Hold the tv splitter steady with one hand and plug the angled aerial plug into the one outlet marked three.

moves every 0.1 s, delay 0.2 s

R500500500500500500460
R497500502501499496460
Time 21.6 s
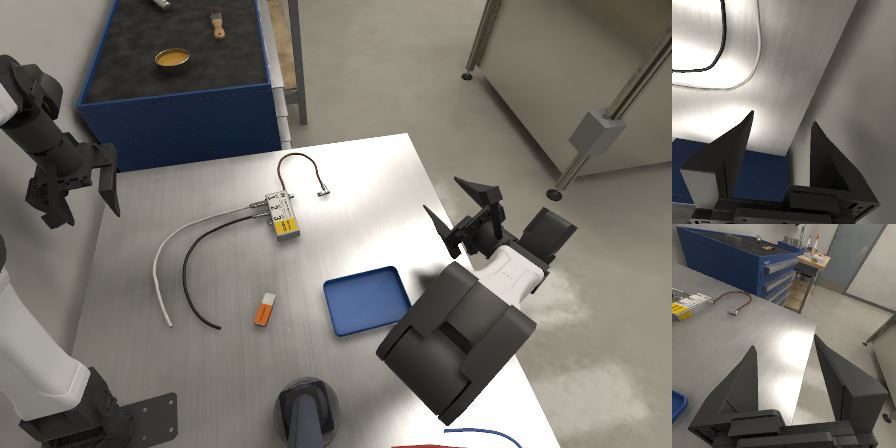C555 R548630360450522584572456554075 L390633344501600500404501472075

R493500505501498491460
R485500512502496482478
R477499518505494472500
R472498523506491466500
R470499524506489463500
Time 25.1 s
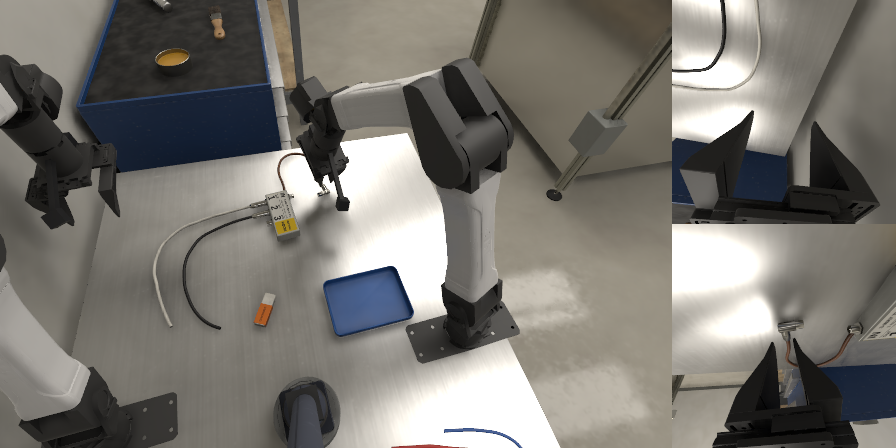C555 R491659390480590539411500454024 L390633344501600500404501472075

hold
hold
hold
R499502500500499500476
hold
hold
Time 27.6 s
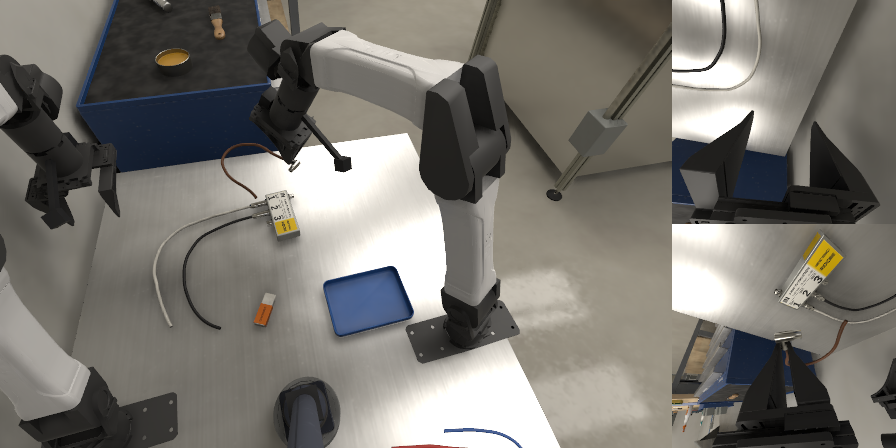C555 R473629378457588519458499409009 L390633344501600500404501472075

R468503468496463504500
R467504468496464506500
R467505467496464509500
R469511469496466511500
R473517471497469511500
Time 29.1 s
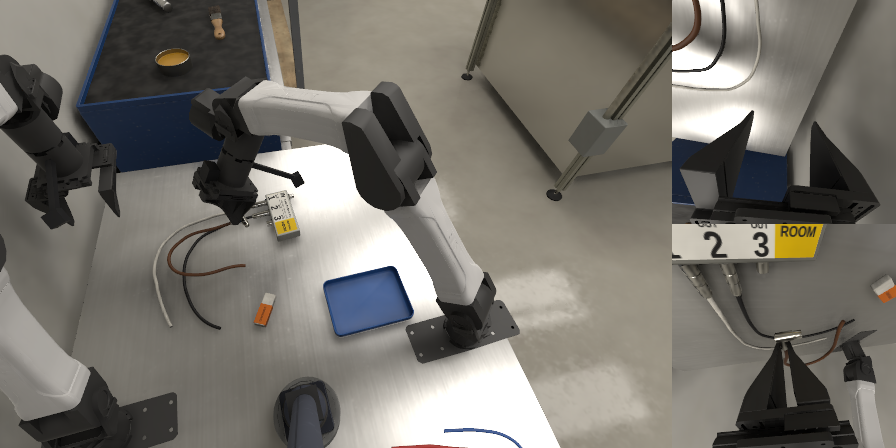C555 R447645352453580462556494417009 L390633344501600500404501472075

R501514499503498497500
R502521500505498495500
R502527500510498492500
R501528500514498490500
R501526500513499491500
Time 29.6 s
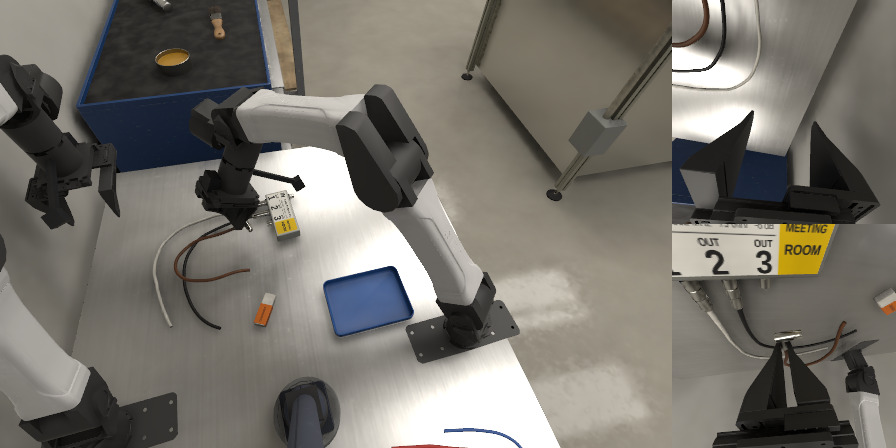C555 R448651352458584465557495418009 L390633344501600500404501472075

R501522501509500494500
R500516500
R500510500
R500506500
hold
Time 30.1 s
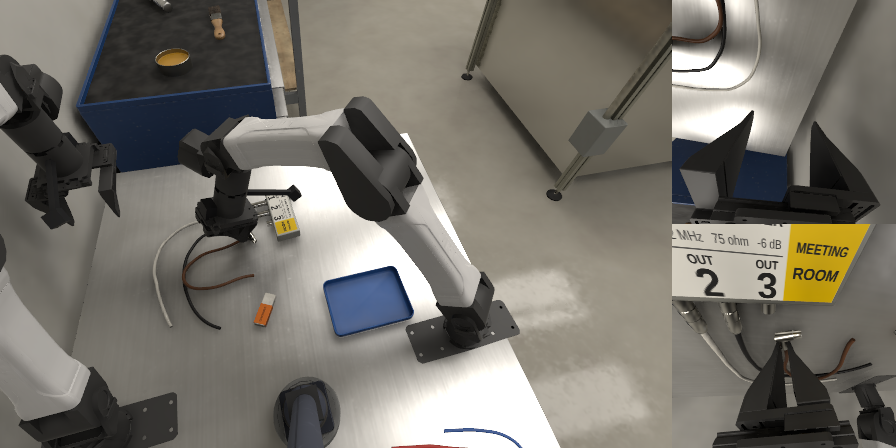C555 R448661352467592478559501419009 L390633344501600500404501472075

hold
R500504501501500499511 L500500500500500500460
L500500500500500500460
L500500500500500500460
L500500500500500500473
hold
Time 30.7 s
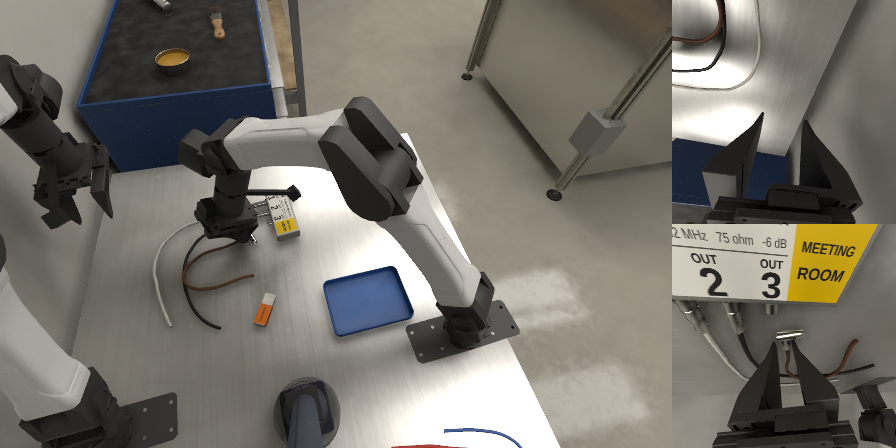C555 R448661352467592478559502419020 L390633344501600500404501472040

hold
R503501500
R503497500
R505487500499501499500
R506474501498502499500
R509469503495510499500 L504501501501503499500
R514474506489522498500 L512503502502508498500
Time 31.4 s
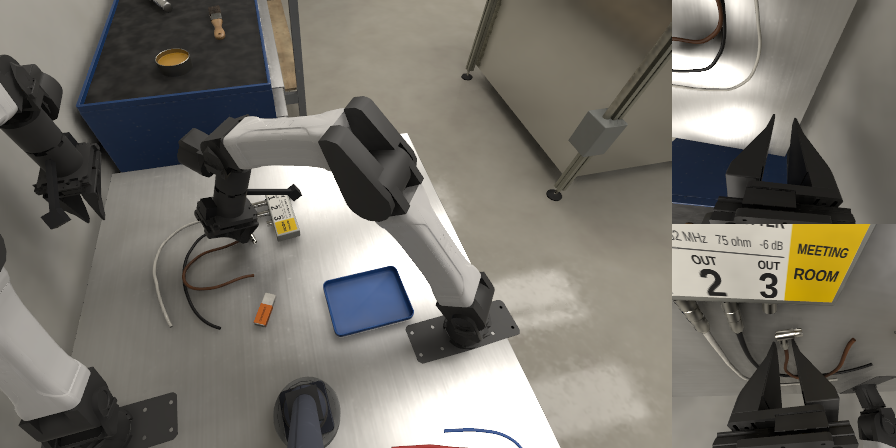C555 R449659352467592478558501419020 L390633344501600500404501472024

R519483508483532497500 L526506504504516496500
R521489510480537496500 L542509506506526494500
R521494510479538496500 L552511508508533493500
R522496510478537495500 L557512507510536493500
R522497510477537494500 L559511506511537494500
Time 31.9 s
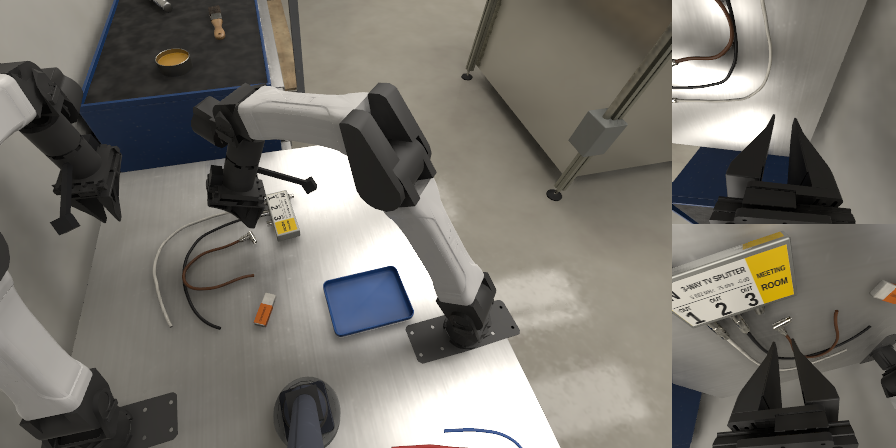C555 R455650355462589474526483405020 L398635345505600503401506491024

R521497510476536493500 L559510506512537495500
R521496510476535493500 L558510507513536495500
R521497511475535493500 L560511508515536496500
R521498511474534492500 L559515508515534497500
R521498510473533491500 L554521507514531498500
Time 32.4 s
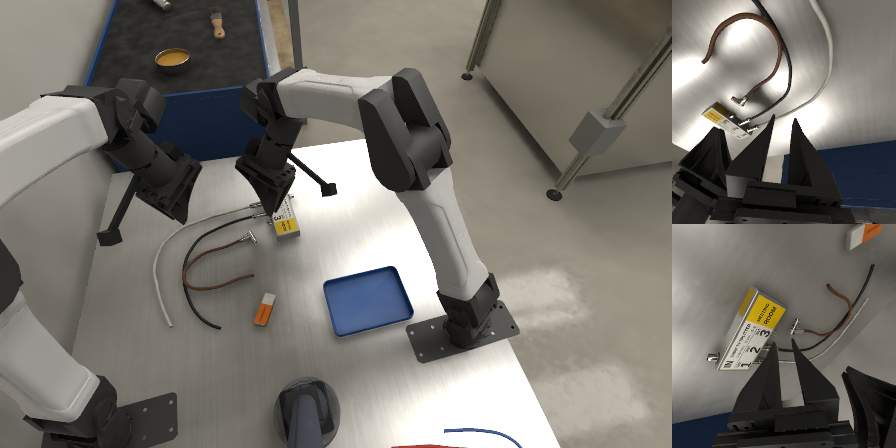C555 R465648361454583468467450420020 L425641349520597514414510549024

R518498508476529492500 L541525505510522498500
R513498505482521494500 L524524504506512499500
R508499503488513496500 L510518503
L503510501
hold
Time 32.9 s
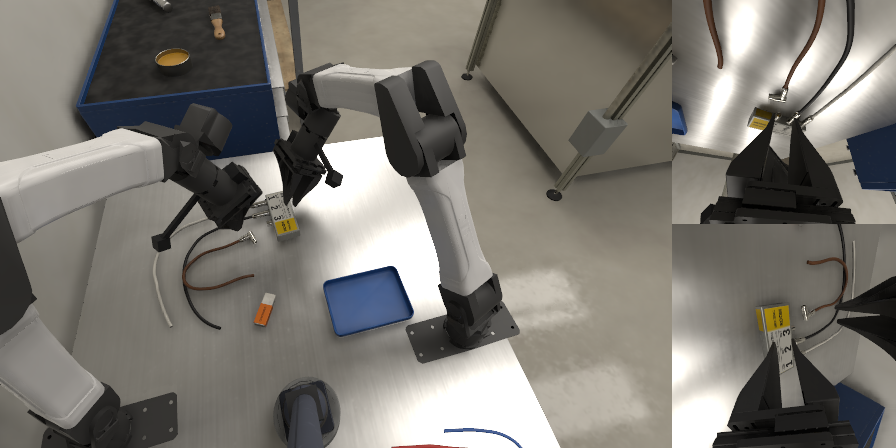C555 R474648365447576463431435467020 L446650352530593522442500581024

R500500499
L501501501
R500505499499501501500 L501503501499501500500
R500515499 L500507501498501500500
R499521499500502502500 L501513501496501500500
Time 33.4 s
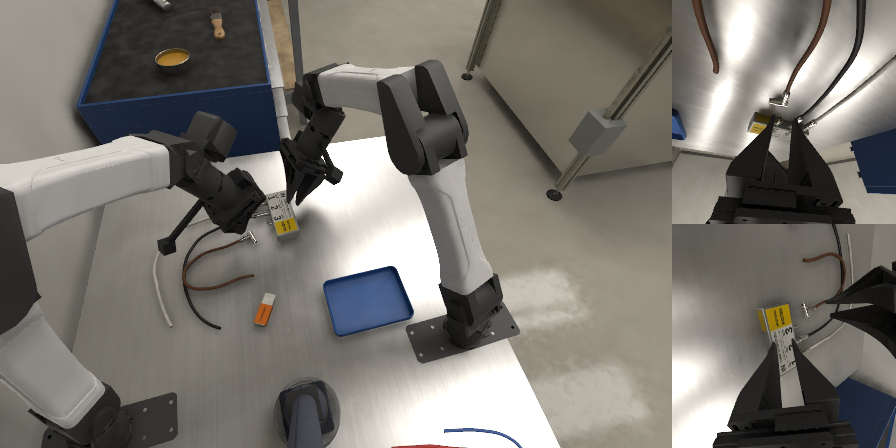C555 R475647366446575462429435473020 L447652352531593522443500582024

R497523500 L501520501495501501500
R496519500 L501523501495501501500
R495512499500501501500 L500521500497501500500
R497509499500501500500 L501517500
R501511501502500498500 L501512500
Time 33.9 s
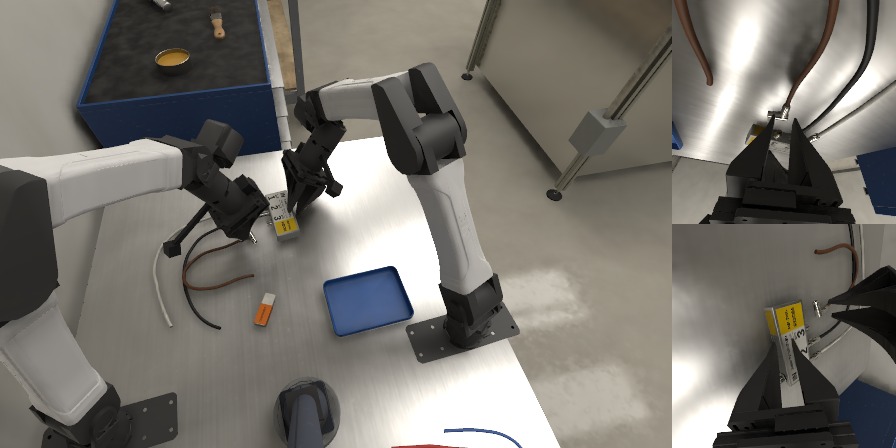C555 R475656366444575463429434474020 L447659352529594515443504582024

R504514503503499496500 L501507501
R506520505505499494500
R507522506506498493500 L500506501500501500500
hold
hold
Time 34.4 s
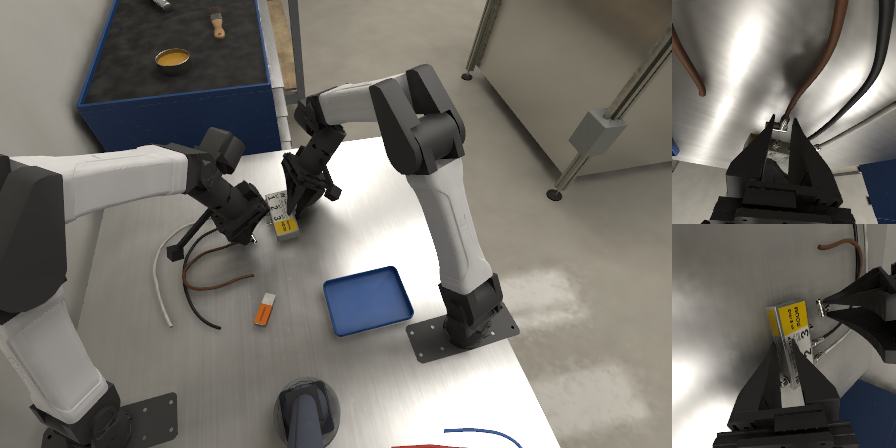C555 R474658366444575464429435474021 L447663352530594514443506582024

hold
L500507501500501500476
L500508501
hold
hold
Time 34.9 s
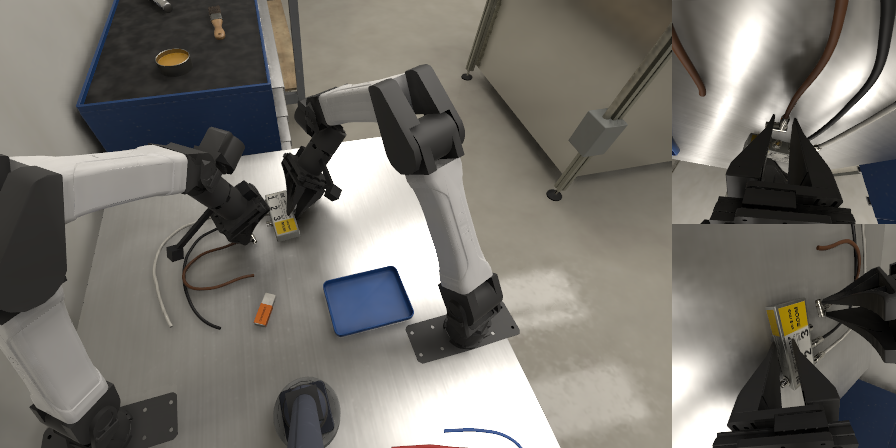C555 R474658366444574463429434475021 L447663352531594514444506582020

L500502501498500502500
L500494502495498504500
L499482502491494507500
L499472503488490508500
L501472502487482509500
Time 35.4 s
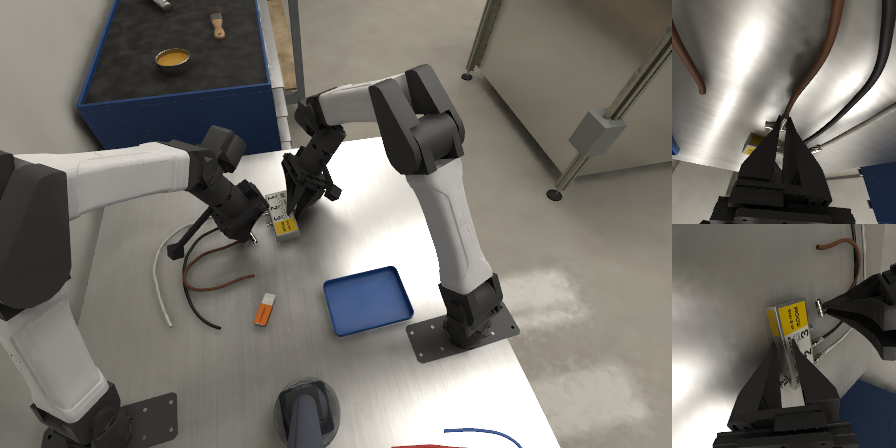C555 R474658366444574463429434475021 L448662352529595511443508582009

L502480501489475509500
L503488500493471508500
L503495500496469507500
L504499501498468506500
L504501502499468506500
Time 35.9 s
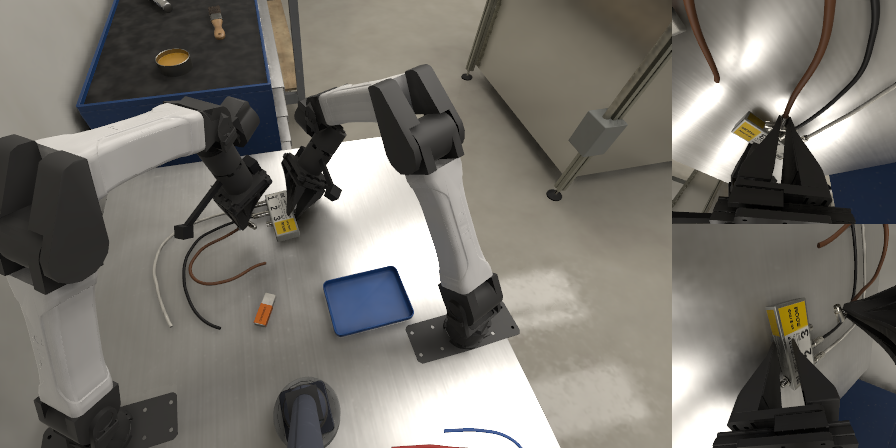C555 R474658366444574463429434475021 L448652353515599501420511559009

L504500502500468506500
L503500501501468505500
L503501500502468505500
L503503500504469506500
L504509501507474507500
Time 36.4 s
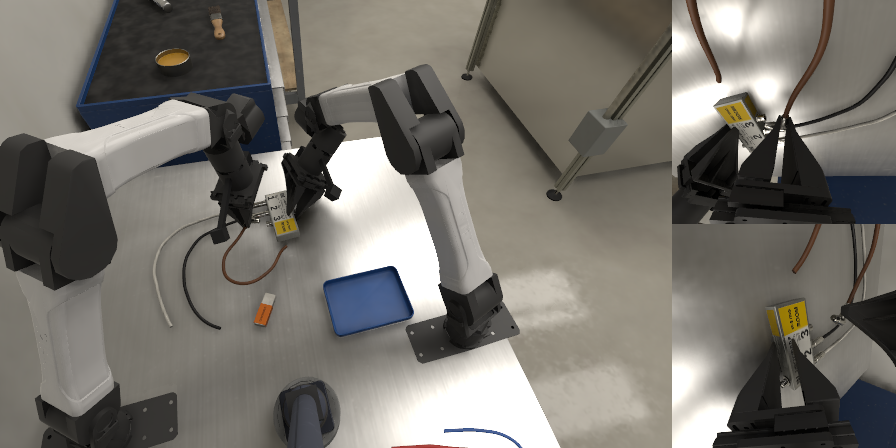C555 R474658366444574463429434475021 L450651354504600505401504511009

L505515500509480508500
L504517500510486508500
L503516500509491507500
L502513501507495505500
L502509501505497504500
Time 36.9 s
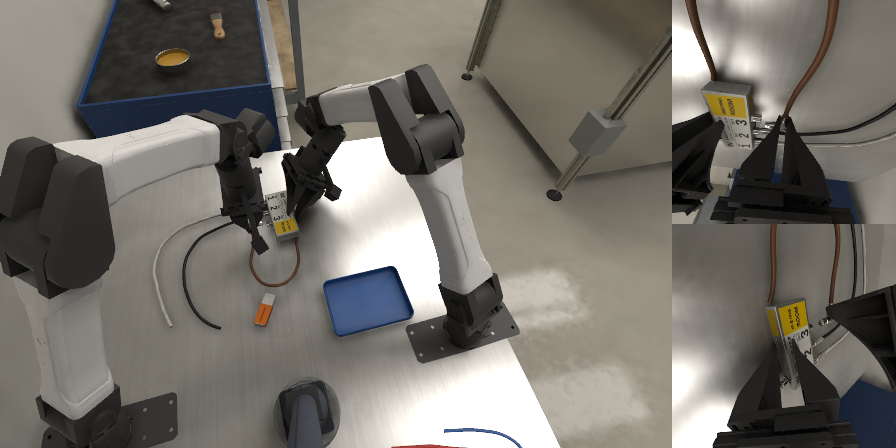C555 R474658366444574463429434475021 L452657354490598515404494472009

L501505501
hold
hold
hold
L500496502500500501500
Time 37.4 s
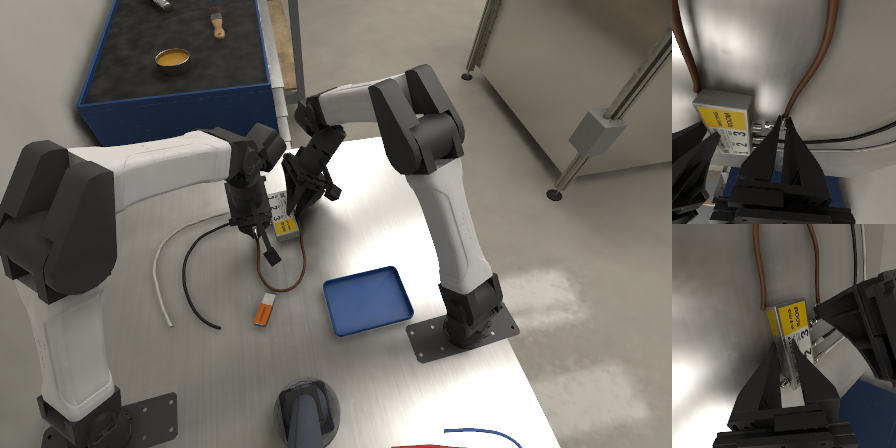C555 R474658366444574463429434475021 L453661354483596521406491468009

L501493503500501502500
L505494505500501501500
L509497505501501499500
L507501505
L505502507
L505503507502500498500
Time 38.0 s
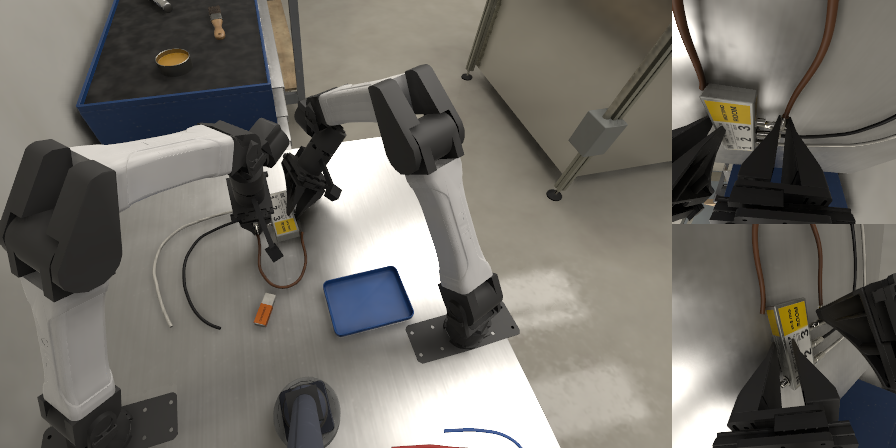C555 R474658366444574463429434475021 L454659355482596520406489469009

L505504507
L505504507
L505504507
L505505508
L507505509
R506520507507498493500 L513502510504500495500
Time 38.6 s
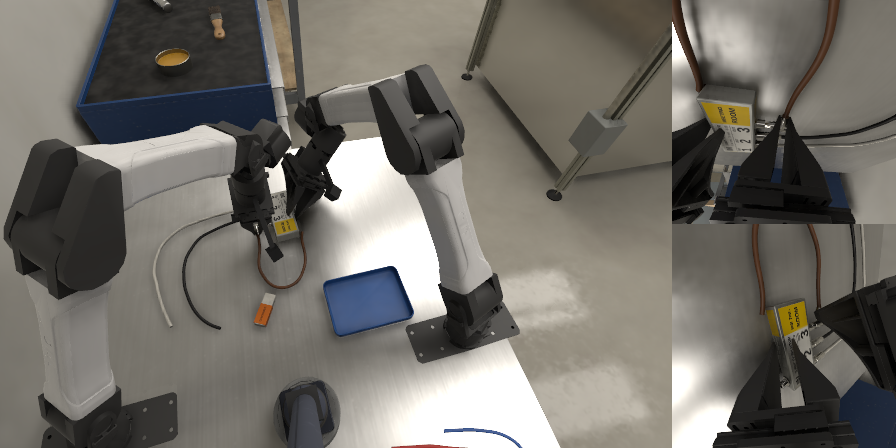C555 R474658366444574463429434475021 L453660356481596520406488469009

R504519507507498494500 L520499512506500491500
R502519507507498495500 L526498516508500488500
R502518508 L530498520509501487500
R502518508508498495500 L530498520509500487500
R502518508508498495497
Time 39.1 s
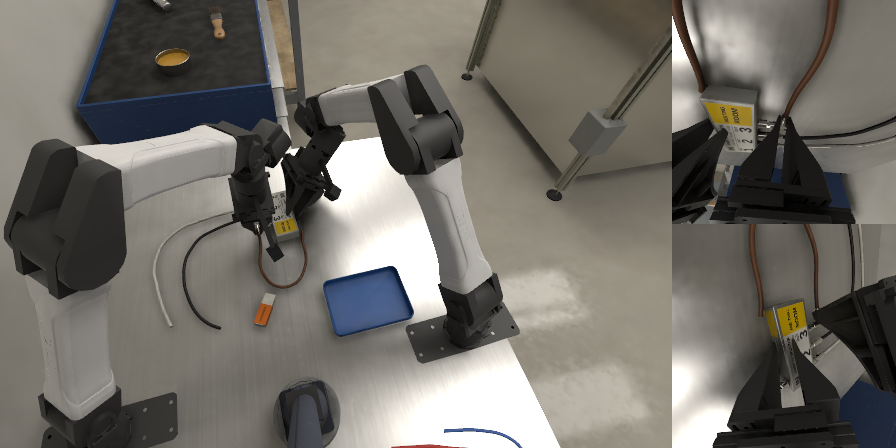C555 R474658365443573462430433476021 L455660356483596520405490469009

R502518508508498495496
R502518508508498495508
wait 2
R498517507508498498500 L539495524511501482500
R493516506508498500500 L550492527513502478500
R490515506508498501500 L561489533515502473500
R487514505507498502500 L572486538517503469500
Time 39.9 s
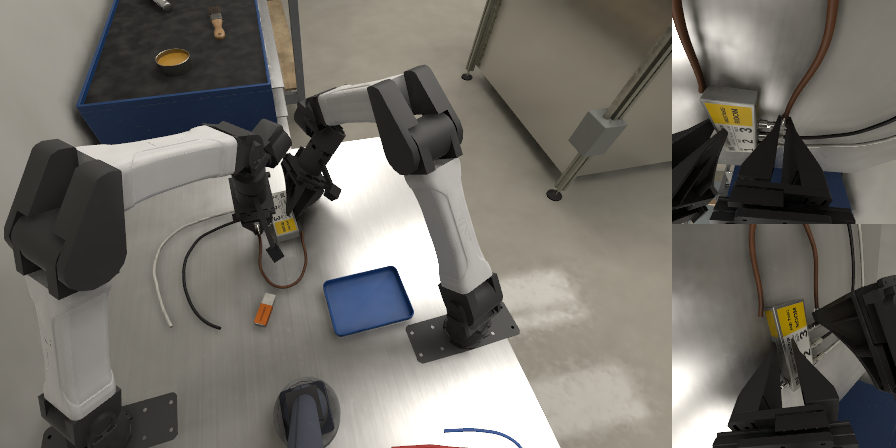C555 R473658365443573462430433476020 L455659356483596521405490470009

R485513505507497503500 L579484543518504467500
R484513505507498504500 L584483546519504466500
R484513505508498504490 L585482549520502464500
L584481550522500460500
L584480550523501457500
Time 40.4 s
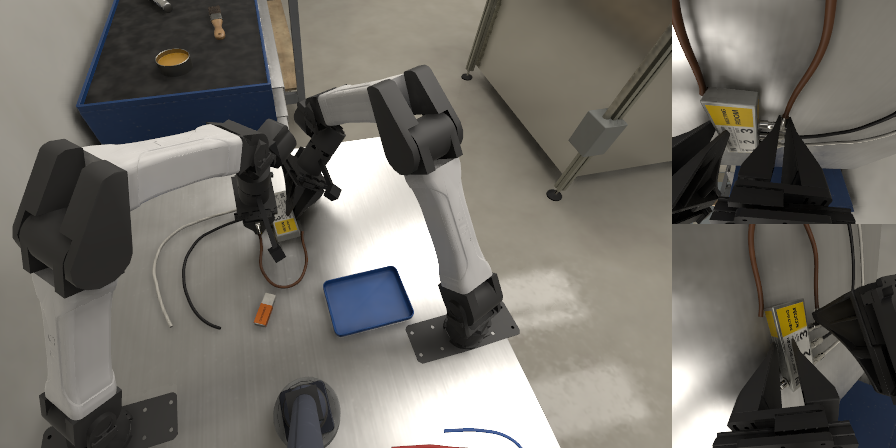C555 R473658365443573461431432475021 L457659355481596520405488472009

R483514506506498505503 L584479548523503455500
R484514506507498504500 L582480545521506458500
R484513507 L581481544519508462500
L589478548520506461500
R483513507 L595475551521504458500
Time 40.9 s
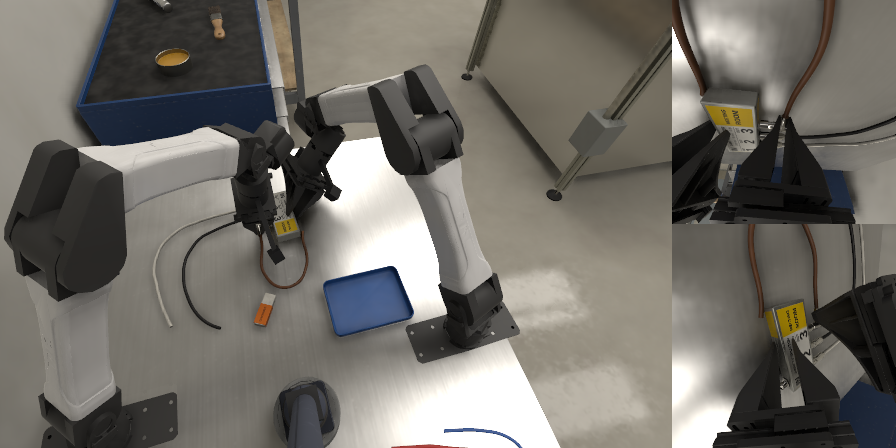C555 R473658365444573461430433475021 L457659355484596522405491472009

L588479549521502459500
R485514507507498504500 L576484544519501464500
R491515509507499501500 L555491534514499473500
R498517510508499497500 L532497523509498482500
R504519511509499495500 L511500510504496492500
R509521511509499493500 L493502499499496501500
R510521511509499492500 L486501493496496504500
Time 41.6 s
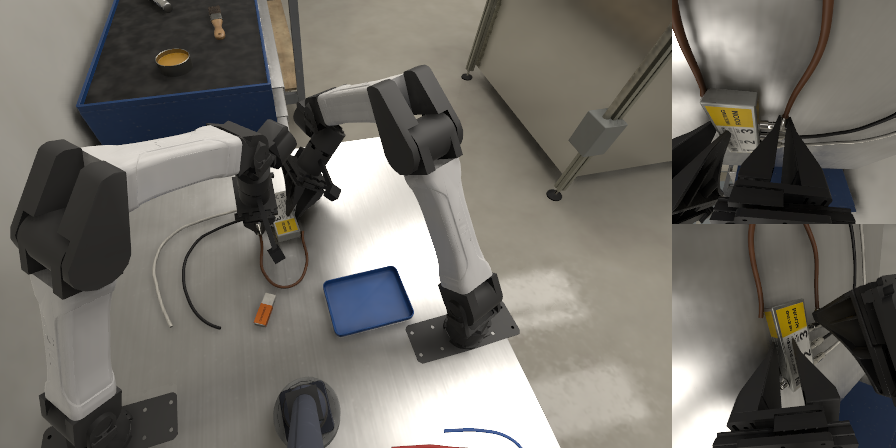C555 R473658365444574462429434475022 L456659355481596521405488472009

R510522511 L486500491495497505500
R509521511 L499500495498498500500
R509520510508499492500 L509500501501499496500
R509519510 L510500502501499495500
hold
L507500503
hold
R507519510508499493500 L510499505502499495500
R500517508508499496500 L529496517508499486500
R493515506507498500500 L550492529514499476500
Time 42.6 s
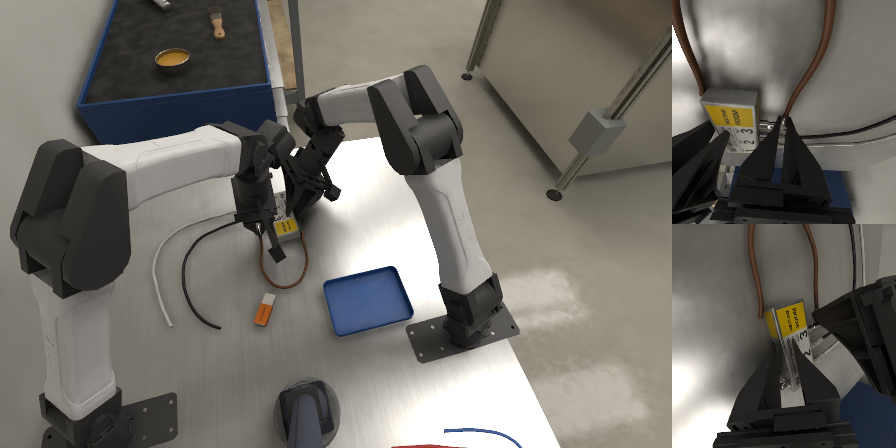C555 R474658365444574462429434475022 L455659355480596520405487470009

R488514505507498502500 L563488537517500470500
R486513505507498503500 L572484543519501465500
R484512505507498504500 L577480547522501461500
R483512505 L580477550524501457500
L581477552523499460500
L581479554521498465500
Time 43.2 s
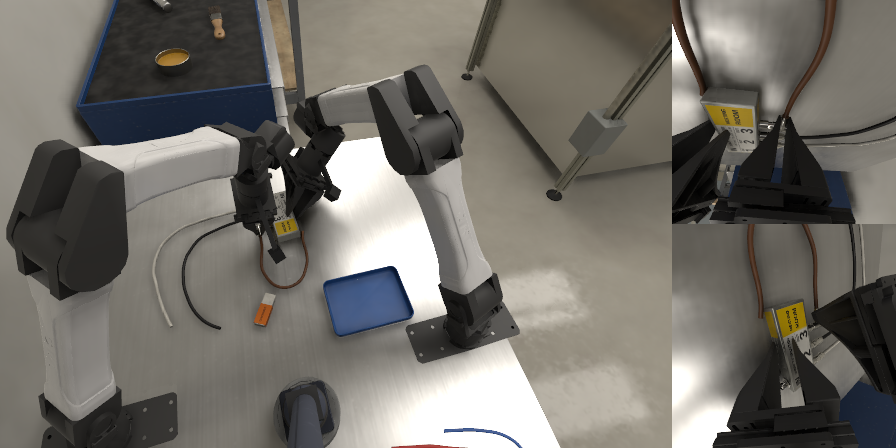C555 R473658364444573461430433475021 L457659355484596522405491470009

R484512506507498505500 L581481553520501468500
L581483551520505468500
R485512506507498504500 L579483548520507464500
R486512506 L578482546521507460500
R485512506 L585477550524505456500
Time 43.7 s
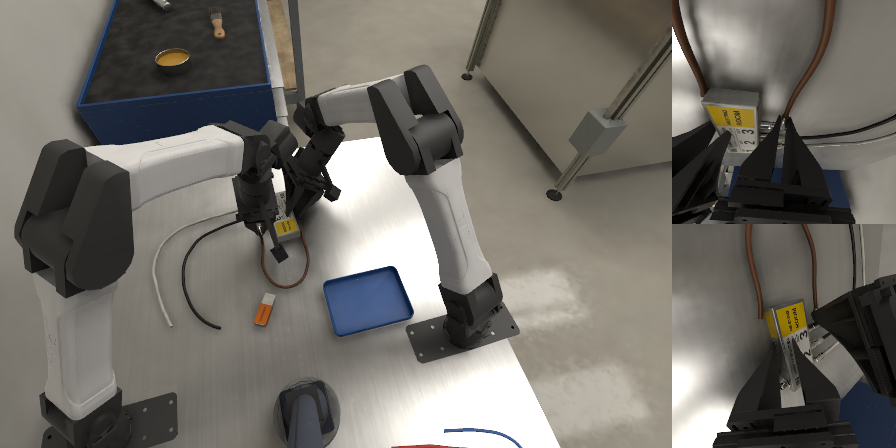C555 R473658364444573461430433475022 L457659355481596520406487470009

R484512506 L591473555525503454500
L585476552523501458500
R485512507 L575480548520500464500
L575480548520501464500
R484512506 L578479549521502463500
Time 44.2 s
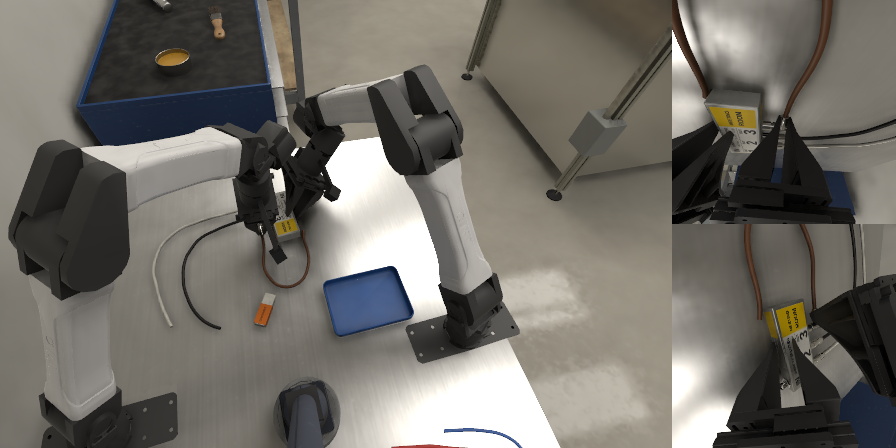C555 R473658364444573461430433475022 L458660355485596522405491470009

hold
L578479549
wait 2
R489513508507499503500 L564485540518502470500
R494514509507499500500 L549490531514502477500
R499516511507499497500 L532495523510500484500
R504518511508499495500 L515499514506499491500
R507519512509499494500 L500501505502498497500
R510521512509499493500 L486501496497497503500
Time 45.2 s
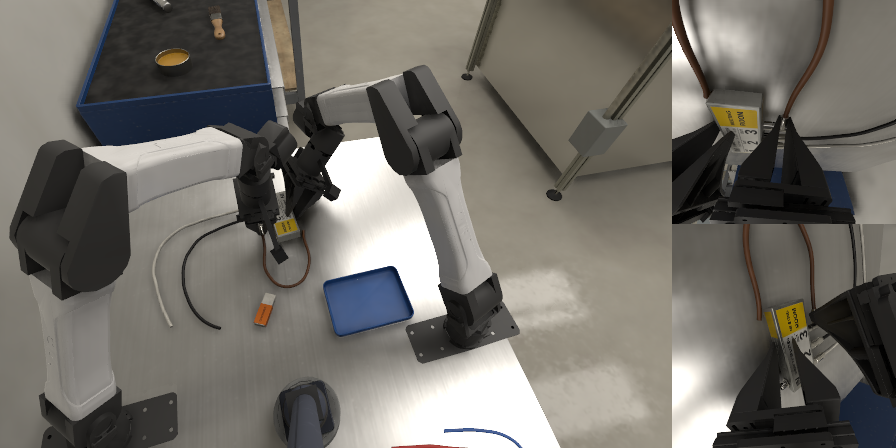C555 R474658365445574461429434475022 L457660355483596522405489470009

R510522512509499492500 L480501490495497507500
R510522512 L478500485493498509500
L480500485
R510522511 L484500487495499507500
R509521511 L494499493497500502500
R509520511509499492500 L503499499500500498500
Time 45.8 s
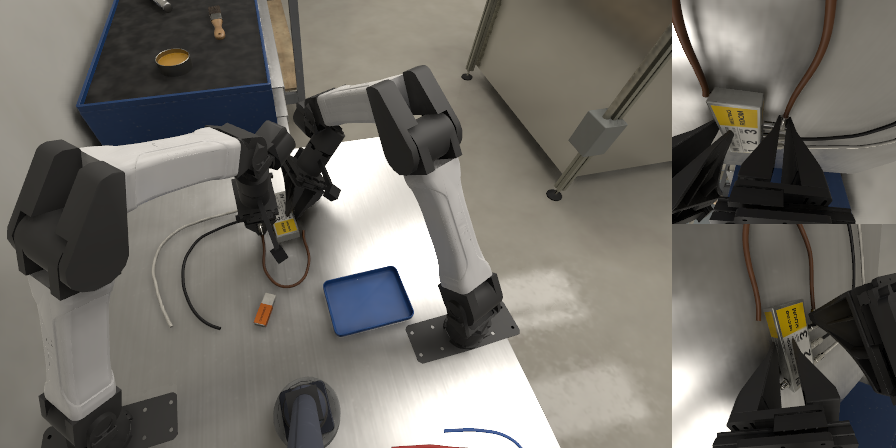C555 R474658365444573461429434476022 L454660356480596521406488468009

L504499500500501498500
R509520511
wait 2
R509520511510498492505 L501499500500500499515
L500499500
L500500500500500500500
R507517510508499494500 L500499500
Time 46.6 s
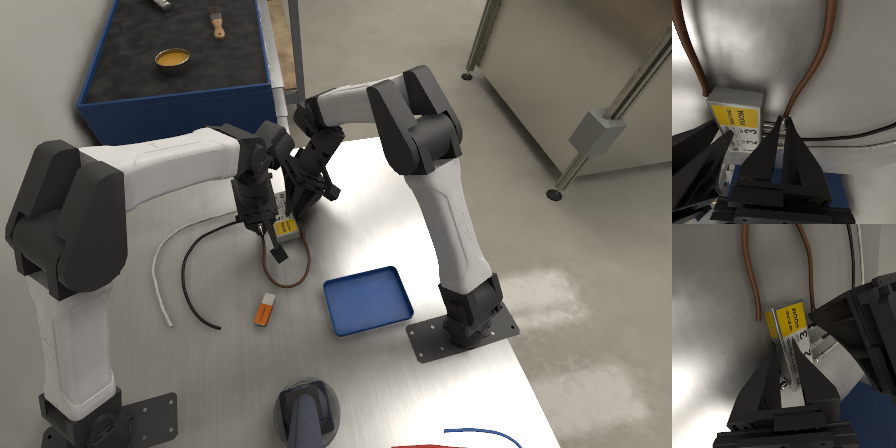C555 R474658365444574462429434476027 L455660356482596522406490468011

R505511507506499496500 L501496500
R502505504503500498500 L501492500
R502499502501500499500 L501482499
R504496502500500499500 L502471497500501499500
R505494502 L500463493502506496500
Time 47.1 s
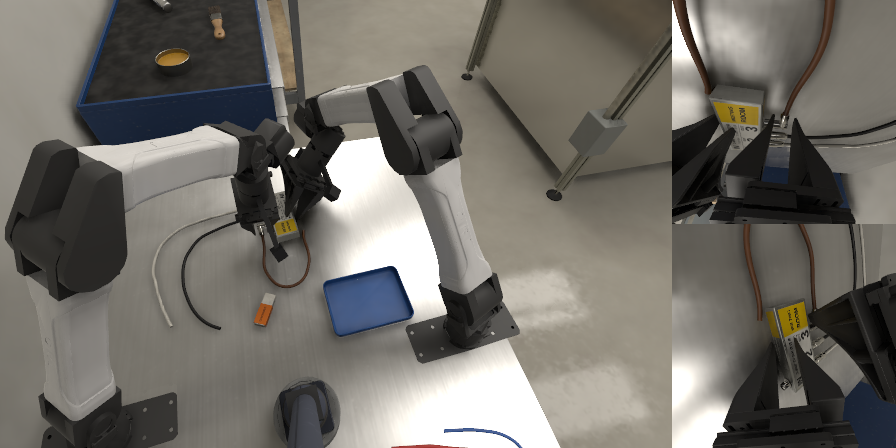C555 R474658365444573462429433477027 L455658356482596522406490468024

R506492503501500500500 L498461487505511492500
R511484506 L495465480507517489500
R516475508503500499500 L494471477509520488500
R519470505511499497500 L492475478511521488500
R520471500521499495500 L492477480512520488500
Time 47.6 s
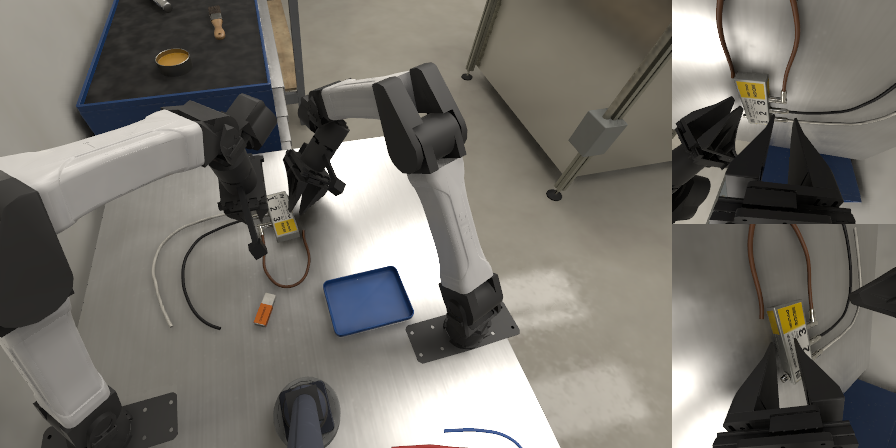C555 R477653366444573461429433477027 L454642350497595530401502483024

R520475496527499493500 L493481483510516491500
R518481493529499492500 L495486488507511494500
R516484492529500491500 L497493494504506497500
R515484492530500491500
R515483492529500491500
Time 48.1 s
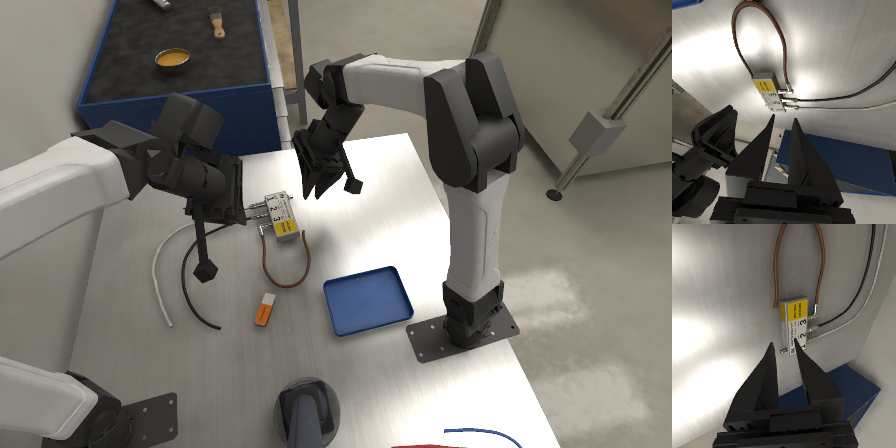C555 R486641365451587490425452455027 L451634342520589542402517510024

R514484493527499491500
R511487494521500492500
R507491496515500494500
R504495498508500497500
hold
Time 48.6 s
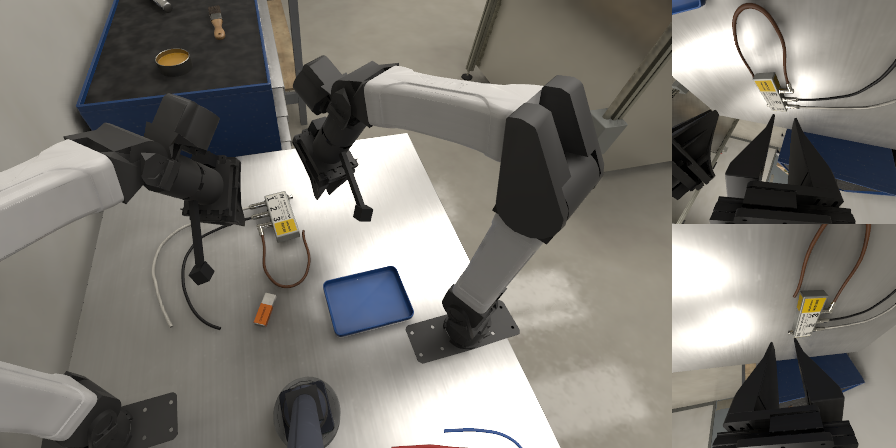C555 R492634362464589526421485441027 L451634342520588542402517511024

hold
hold
hold
hold
hold
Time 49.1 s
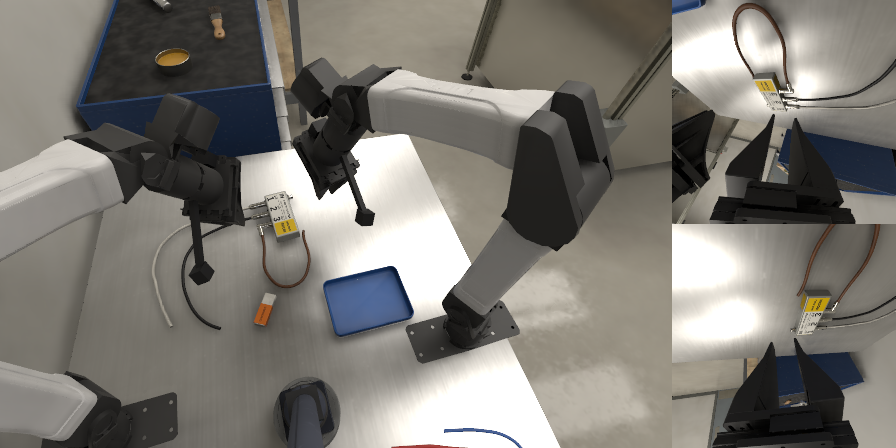C555 R492634361465589530421489440027 L451634342520588542402517511024

hold
hold
hold
hold
hold
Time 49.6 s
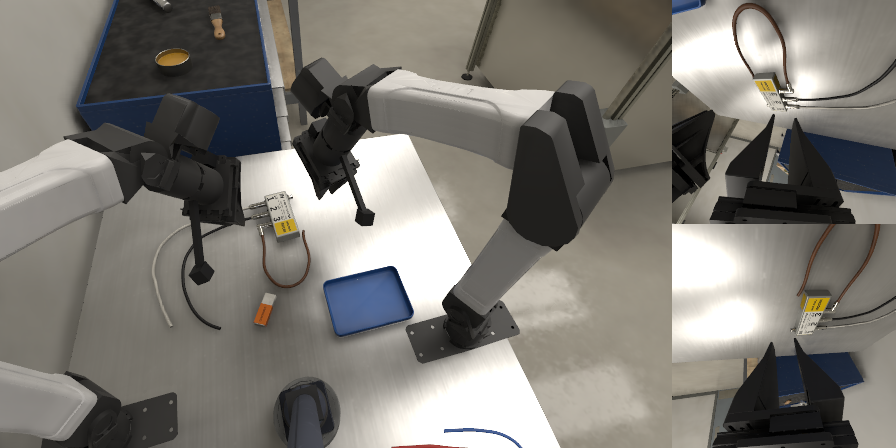C555 R492634361465589530421489440027 L451634342520588542402517511024

done
